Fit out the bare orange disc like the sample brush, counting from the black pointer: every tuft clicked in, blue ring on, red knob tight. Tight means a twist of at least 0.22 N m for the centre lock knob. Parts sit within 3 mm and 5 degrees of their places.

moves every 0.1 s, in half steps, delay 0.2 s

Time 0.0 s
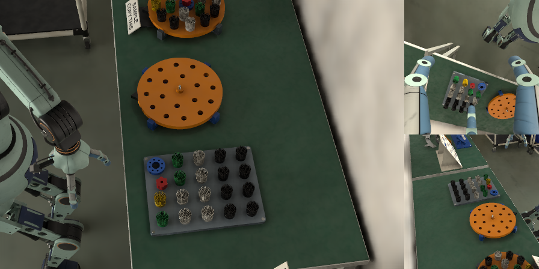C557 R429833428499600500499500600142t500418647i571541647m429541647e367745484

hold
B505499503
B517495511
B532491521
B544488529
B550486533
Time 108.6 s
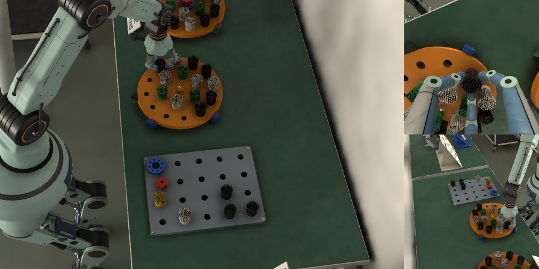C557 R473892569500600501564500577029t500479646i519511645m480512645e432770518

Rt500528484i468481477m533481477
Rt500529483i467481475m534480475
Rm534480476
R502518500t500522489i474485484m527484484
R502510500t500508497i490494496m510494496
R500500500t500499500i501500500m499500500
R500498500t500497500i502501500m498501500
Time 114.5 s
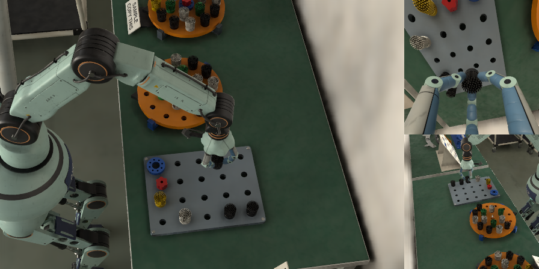C557 R518875471501600500567500574028t500480646i518511646m480512646e442765475

R442500592502514502500
R442500592502514500500
R444500593500512500500
R444500591502512502500
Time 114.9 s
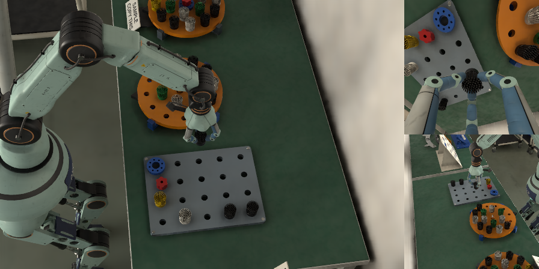C557 R505875492501600500574500567027t500480646i518511646m480513646e434760483

R444502591502514502500
R444500589502514502500
R442500590502512502500
R444500591502512500500
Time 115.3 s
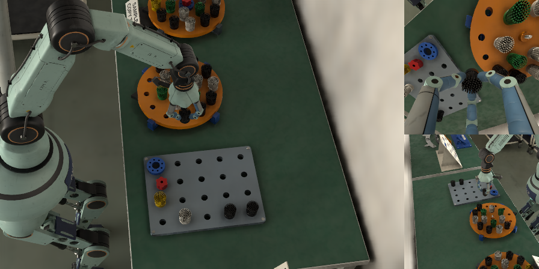C557 R492875512500600499581500559027t500480646i518511646m480513646e427757488

R444500591502512500500
R444500593502512502500
R444500591502512502500
R444500591502514500500
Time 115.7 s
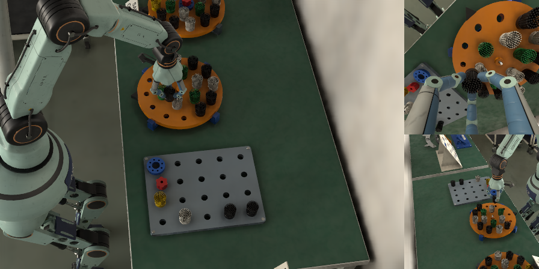C557 R480875532500600499586500551027t500480646i518511646m480513646e423756494

R446500589502512500500
R451502583502512502500
R463508562502510502500
R475512542
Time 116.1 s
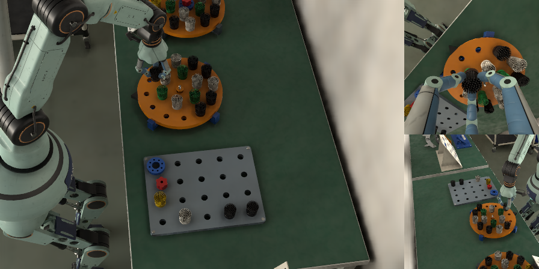C557 R468875552500600499590500543027t500480646i518511646m480513646e421757501

R488508521502502500500t500527485i469482478m532479477
Rt500521489i476486485m526483484
hold
hold
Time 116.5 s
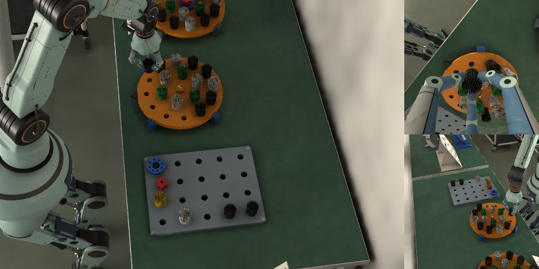C557 R464876558500600500592500540028t500480646i518511646m480512646e421758504

hold
R500524500
R498548502
R498552502
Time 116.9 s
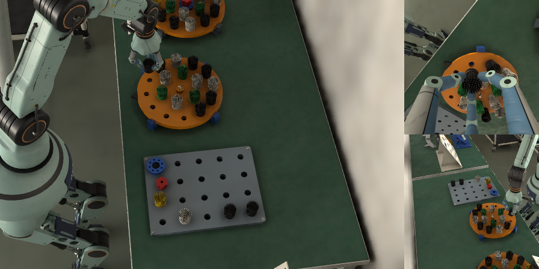C557 R464878558500600500592500540028t500480646i518511646m480512646e422758505

R500542500t500523488i474485483m528482482
R500532500t499521489i476485485m526483484
R500526500
R500524500
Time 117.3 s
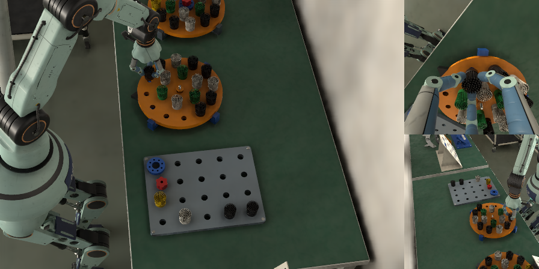C557 R464888558500600500591500540028t500480646i518511646m480512646e426762509

R500522500
R500520500
R500522500t499523488i474485483m527482482
R500522500t500526486i471483480m531482480
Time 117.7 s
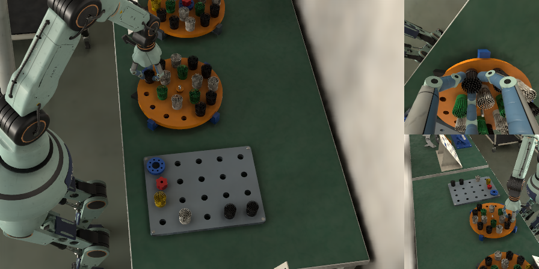C557 R464892558500600500591499540028t500479646i518511645m480512646e427764511

Rt500529484i468482477m533480477
R500520498t500530483i467481475m535480475
hold
R500518498t500523488i474485483m527484483
R500510500t500508497i490494496m510494496
R500500500t500499500i501500500m499500500
R500498498t500497500i502501500m498501500
R500496498t500495500i503502500m496502500
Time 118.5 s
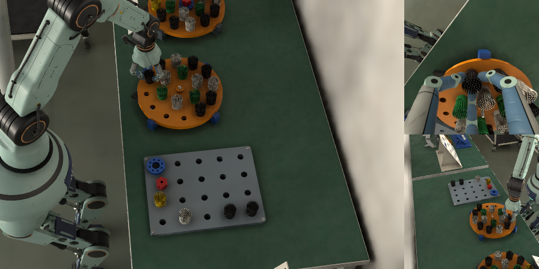C557 R464892558500600500592500540029t500479646i519511646m480513645e427764511

R500470500t500489500i508505500m492504500
R500444496i509505501m492504501
R503436468i507504501m496502501
R507444438t500498501i502501501
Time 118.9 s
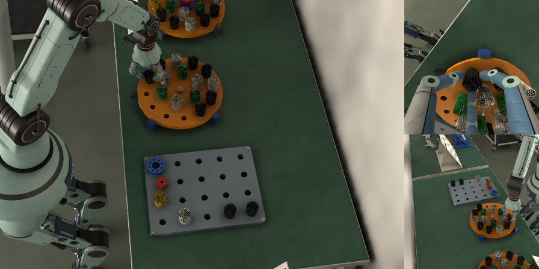C557 R464887558500600500591500540043t500471646i525515646m474516646e425761508

R509468414500498502500
R513490401
R513500395498498500500
R513500393
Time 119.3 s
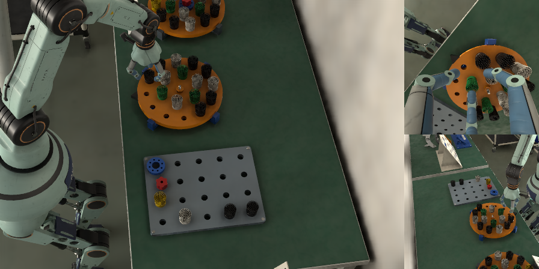C557 R466878543500600501591500541051t500466647i529517647m472517647e419754496

R513500393498498500500
R512500393498498500500
R513502395
R513502395498498500500
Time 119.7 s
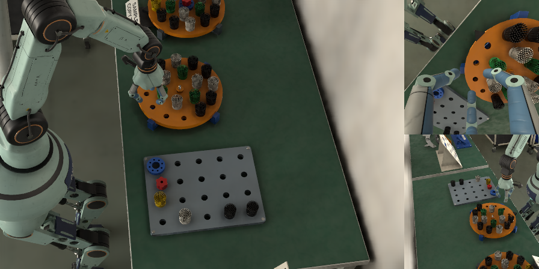C557 R469877519500600501590500543050t500467647i528517647m472517647e416751487

R513500395496498500500
R513500395496498498500
R513500395
R515500393498498500500
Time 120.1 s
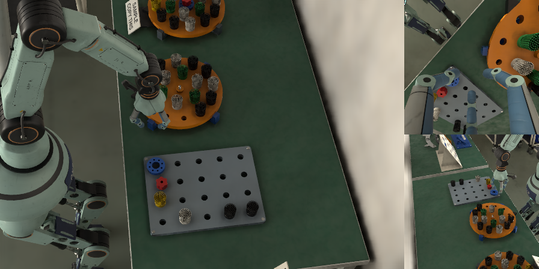C557 R472877496500600501590500544050t500467647i528517647m472517647e413750481

R515502395
R515502393496498500500
R515500395496498500500
R513504397
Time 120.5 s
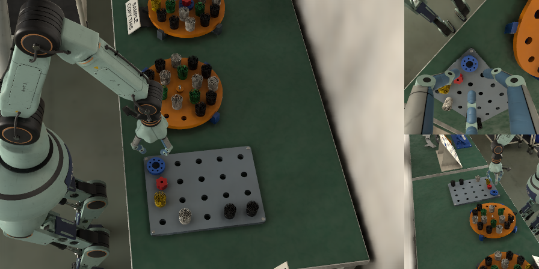C557 R475878473500600501589499545050t500467647i528517647m472517647e415750476

R512520403498498500500
R513538417
R510546447
R505546476
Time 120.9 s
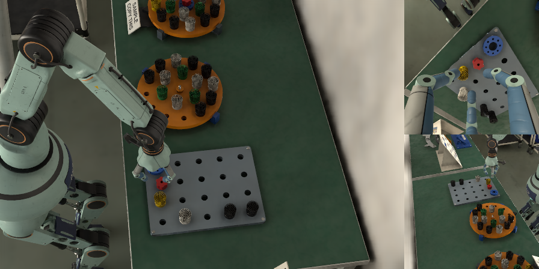C557 R477880451500600501589499546050t500467647i528517647m472517647e422753470

R501528494
R500510500498500500500
hold
hold
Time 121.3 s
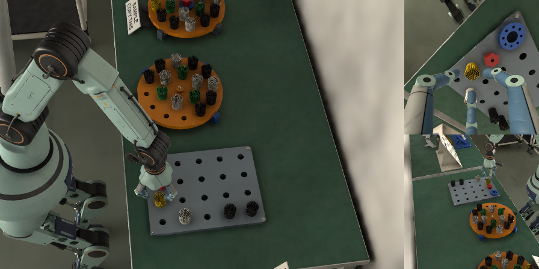C557 R478888446500600501589500546050t500467647i528517647m472517647e427756467

hold
R504528498t500506500i495497500m504497500
R508554497
R506554497t500506499i495497499m504497500
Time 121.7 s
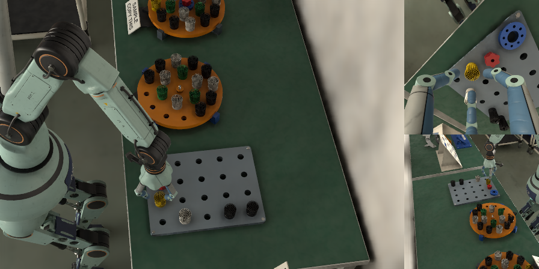C557 R478889446500600500589500547050t500467647i528517647m472517647e429757467

R502540498t500506499i495497499m504497500
R498522500t500506500i495497500m504498500
Rm504498500
Rt500504500i496498500m504498500
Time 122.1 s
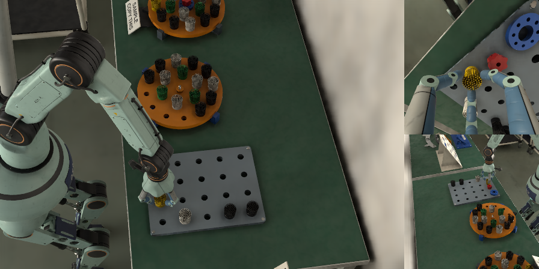C557 R479899445500600500589500546036t500475646i522513646m477513647e436762464

Rt500505498i493496497m506496498
Rt500517492i479488488m520488489
R500494500t500527485i468481477m532482478
R500470500t500529482i465479473m535480473
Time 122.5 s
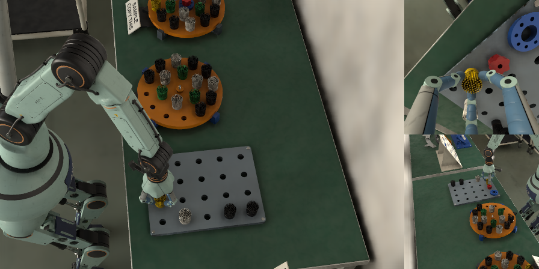C557 R479900445500600500589500547029t500479646i519511646m479512646e436762464

R500442502t500528483i466480474m535480474
R499416506500498500500m534480475
R499404514500496500500
R493420544500486500500t500527484
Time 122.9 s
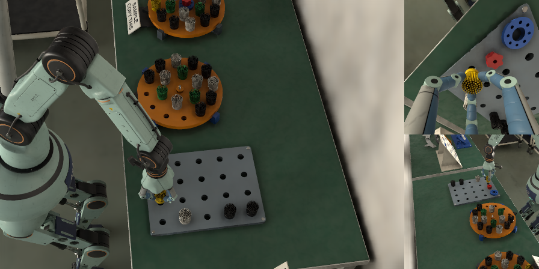C557 R479888446500600500588500547027t500480645i519511646m480512645e428756467

R486446575500476502500
R484472597500470502500
R483492605502468502500
R483500607502468500500
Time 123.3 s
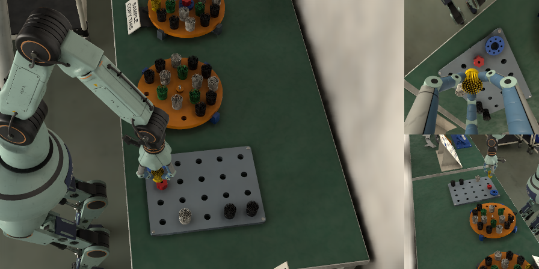C557 R476875460500600499580500560027t500480645i519511646m480512645e415750474

R483502607502468500500
R482502609502466500500
R482502609502466500500
R483502607502468500500
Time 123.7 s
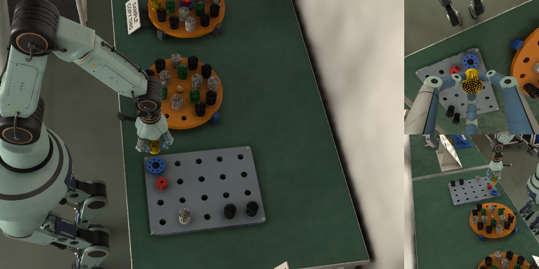C557 R473874484500600499563501578027t500480645i519511646m480512645e411749479

R483502607502468502500
R482502609504466502500
R482500609504466500500
R482500609502468500500
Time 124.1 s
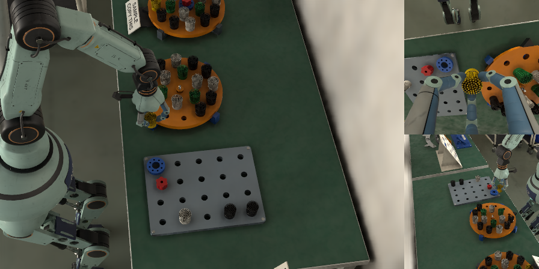C557 R469875508500600499542501591027t500480645i519511646m480512645e412749483

R483502607502468500500
R485502605502468500500
R485504599502470502500
R488508577502476502500
